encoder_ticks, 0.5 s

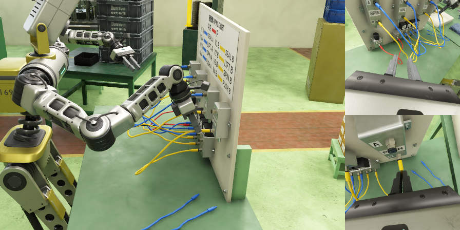R joints 72 41 -50 88 -122 95 33, 585 -256 245, 45 1 -89, 3 -100 0, 4. L joints 76 110 -75 122 -43 43 -52, 379 339 281, 61 -60 -52, -71 -71 -1, 25. Torso joints 412. Base. Camera 383 -1331 758, 10 91 -39, 99 -9 3
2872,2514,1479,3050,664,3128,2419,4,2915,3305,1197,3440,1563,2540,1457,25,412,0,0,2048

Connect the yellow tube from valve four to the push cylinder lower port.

2871,2514,1479,3051,664,3127,2420,32,2915,3305,1197,3440,1563,2540,1457,25,412,0,0,2048
